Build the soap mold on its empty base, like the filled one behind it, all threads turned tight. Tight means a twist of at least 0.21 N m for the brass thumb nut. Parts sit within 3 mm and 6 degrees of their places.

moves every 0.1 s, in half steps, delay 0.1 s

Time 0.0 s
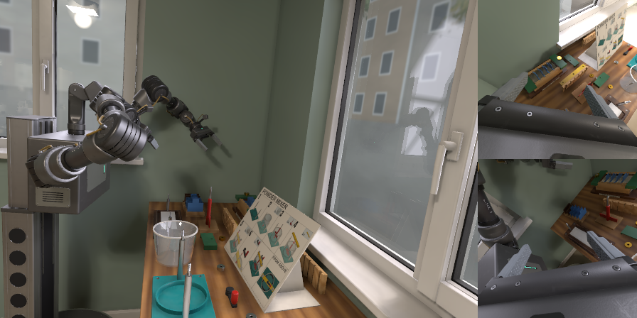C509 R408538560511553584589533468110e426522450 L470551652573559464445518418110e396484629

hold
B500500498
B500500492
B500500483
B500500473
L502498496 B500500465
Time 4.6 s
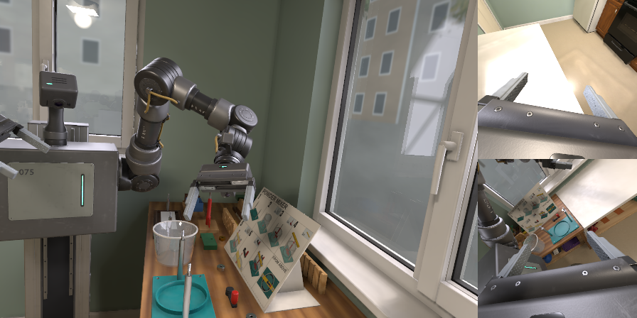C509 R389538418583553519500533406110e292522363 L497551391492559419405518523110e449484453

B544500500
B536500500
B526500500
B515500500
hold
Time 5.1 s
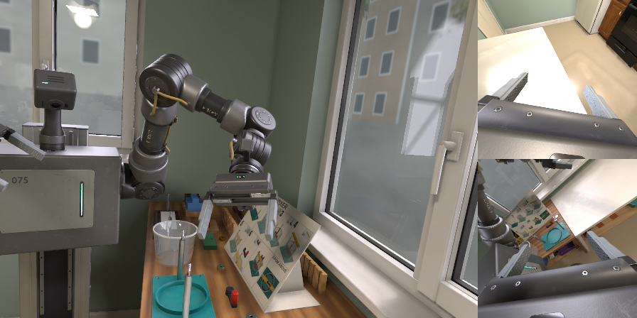C509 R397538402583553519500533406110e299523348 L505551376491559420405518523110e457484438

B500500504
B499500509
B500500514
B500500519
B500500525
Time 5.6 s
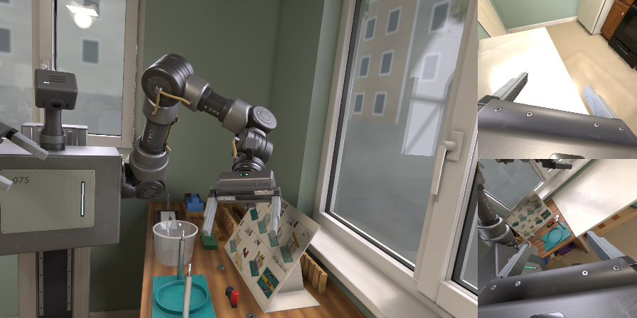C509 R399538404582553522504533406110e304522345 L508551381495559419404518520110e458484441

L501500503 B500500530
R500498504 B500500534
B500500539
L502500501 B500500543
B500500548
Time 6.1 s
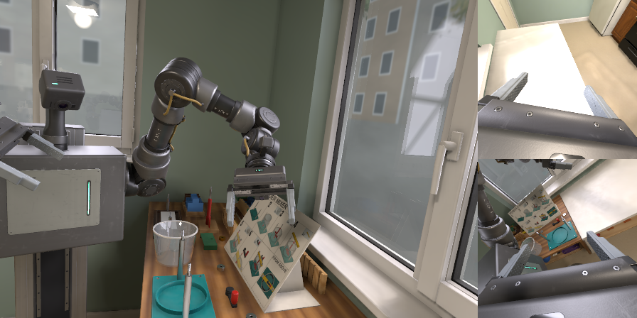C509 R409538409579553532516533407110e322522338 L520551401505559419402518507110e462484453

B500500552
B500500556
B500500560
B500500564
L501500503 B500500567
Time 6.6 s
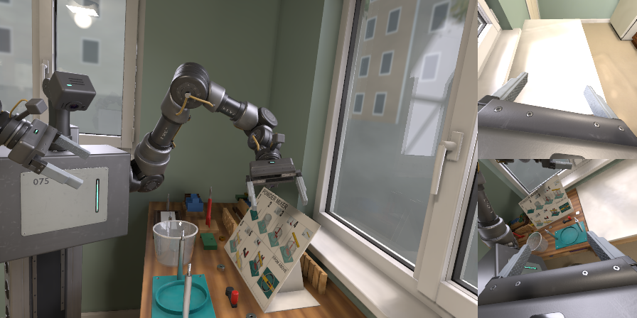C509 R422538420570553548536533412110e353522332 L532551435522559422403518486110e465484474

B500500570
B500500574
R501500503 B500500576
B500500580
B500500581
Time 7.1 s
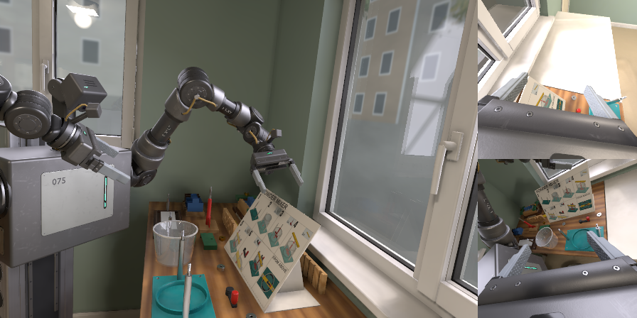C509 R436538437554553565558533425110e393522334 L538551482543559431410518460110e463484502

B500500583
B500500585
B500500586
B500500587
B500500588
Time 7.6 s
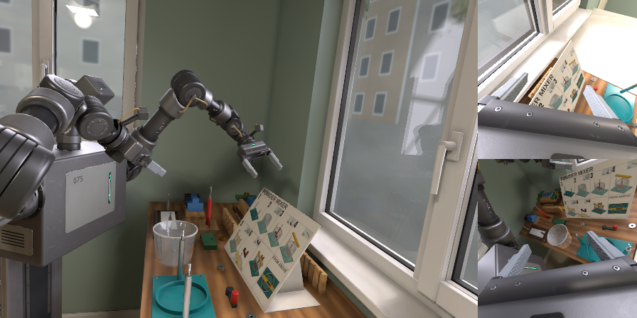C509 R445538461531553579578533447110e436522349 L528551535562559448427518434110e450484530

B500500589
B500500590
B500500589
B500500589
B500500588
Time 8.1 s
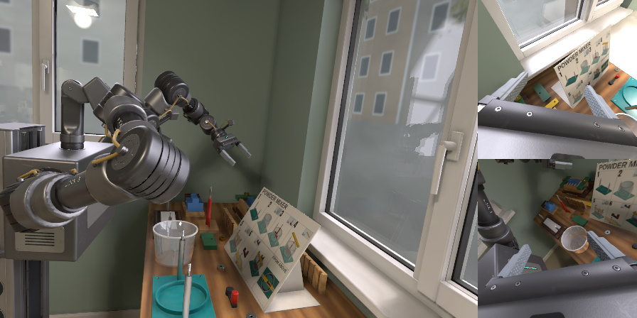C509 R446538487504553585591533475110e474522379 L500551585576559471452518414110e429484555

B500500587
B500500584
B500500583
B500500582
B500500580
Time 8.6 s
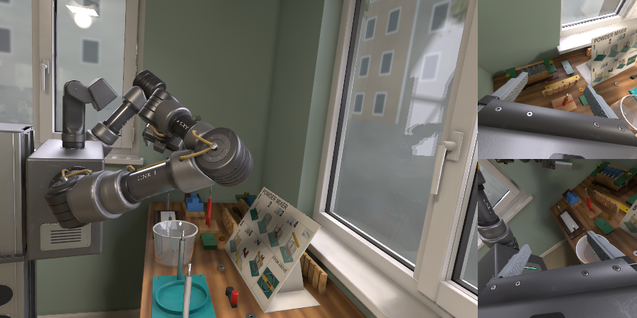C509 R440538512478553582594533505110e499522417 L461551621581559495481518404110e402484570

B500500577
B500500574
B500500571
B500500568
B500500564
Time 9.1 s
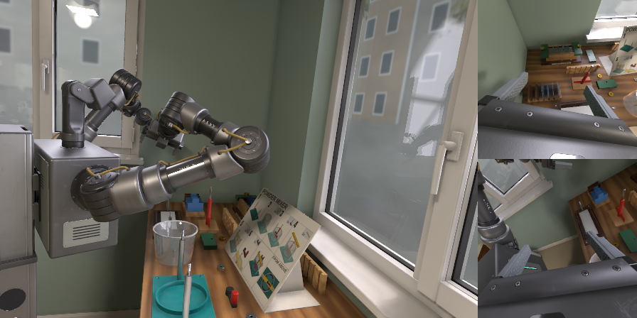C509 R428538530456553573590533530110e511522455 L419551641579559517508518402110e376484576

B500500560
B500500555
R501500498 B500500552
L503498499 B500500548
B500500544
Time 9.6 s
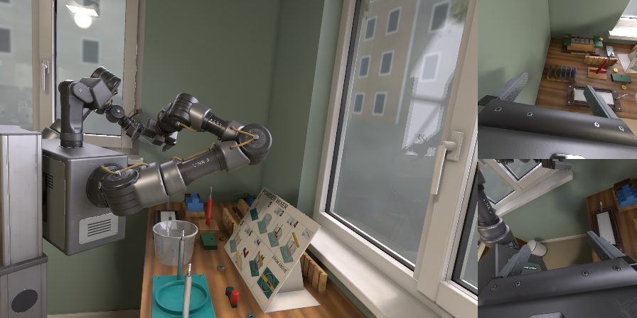C509 R416538541442553563582533548110e512522485 L385551648574559533528518406110e356484576

B500500539
L501500498 B500500535
B500500529
B500500524
B500500519
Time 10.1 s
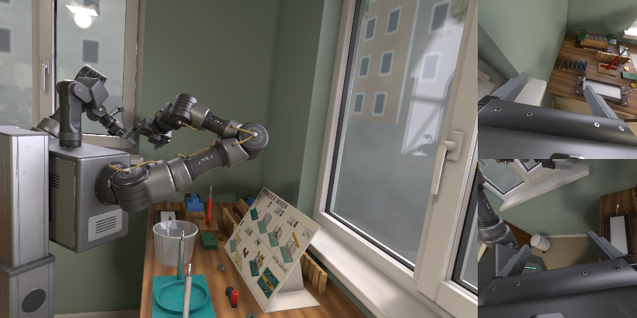C509 R408538547435553555575533557110e510522502 L364551649570559542539518410110e344484574

L503500499 B500500514
R503500499 B500500509
hold
hold
hold
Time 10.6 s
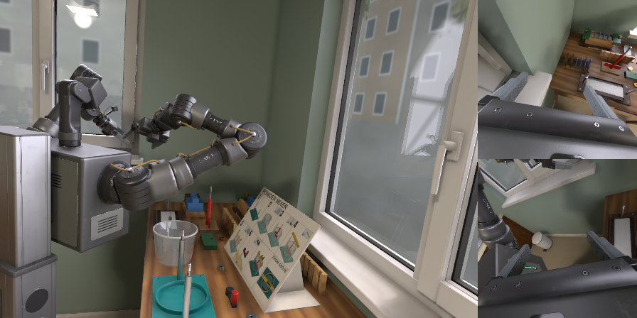C509 R406538548434553553573533559110e510523506 L359551649568559544542518411110e341484573

R500498500 L500498500
R500492500e500492500 L500492500e500492500
R500482500e500482500 L500482500e500482500
R500470500e500470500 L500470500e500470500
R498462499e500462500 L498462499e500462500
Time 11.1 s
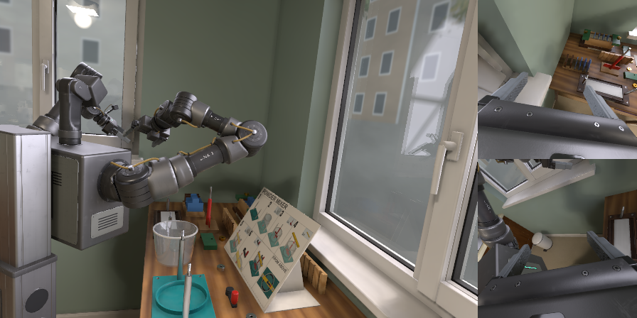C509 R406534548434553553574533559110e510519506 L359547649568559544541518411110e341481573

R498454499e500456500 L498454499e500456500
R500448500e498452499 L498446499e500454496
R500448500e498452499 L500448500e500454496
R500454500e500456500 L500454500e499456497
R500458500e500458500 L500458500e500456500
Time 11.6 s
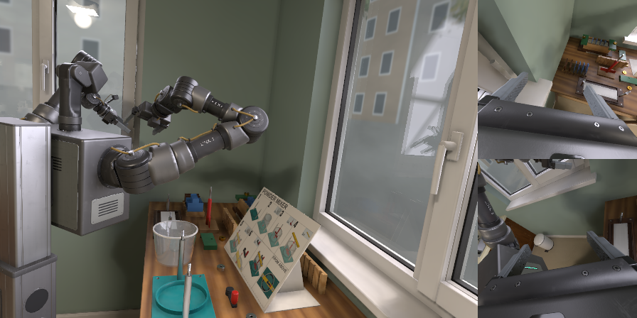C509 R406522548434553553574533559110e510507506 L359534649568559544541518411110e341469572

R500458500e500458500 L498458499e500456500
R498456499e500456500 L498458499e500456500
R498456499e500456500 L500458500e500456500
R500458500e500458500 L500456500e500458500
R500460500e500460500 L500458500e500458500
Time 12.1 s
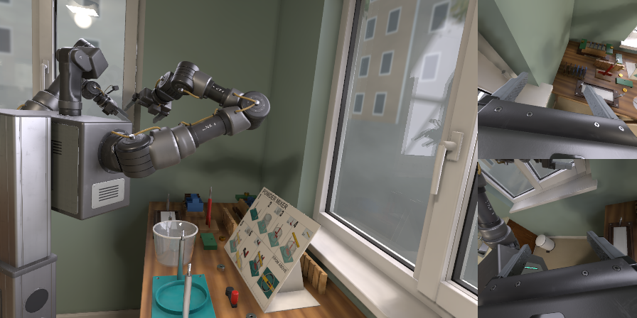C509 R406510548434553553574533559110e510496506 L359523649568559544541518411110e341458572

R500460500e500460500 L500460500e502460501
R500458500e500458500 L500458500e500458500
R500458500e500460500 L500458500e500458500
R501456498e500458500 L500456500e500458500
R501460498e500460500 L501460498e502458501
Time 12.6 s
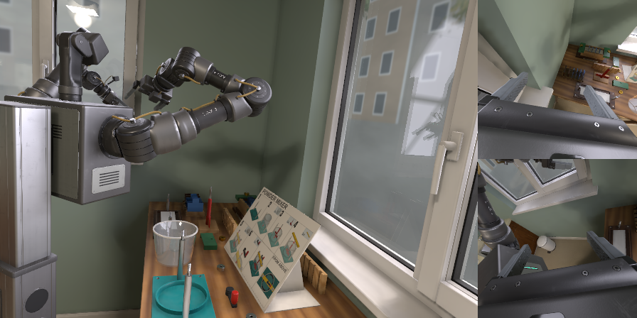C509 R406499548434553553574533559110e510485506 L359512649568559544541518411110e341447572

R500458500e500456500 L501458498e500456500
R500458500e500456500 L500458500e500456500
R500456500e500456500 L500456500e500456500
R498456499e500458500 L498458499e500458500
R498458499e500458500 L498458499e500458500
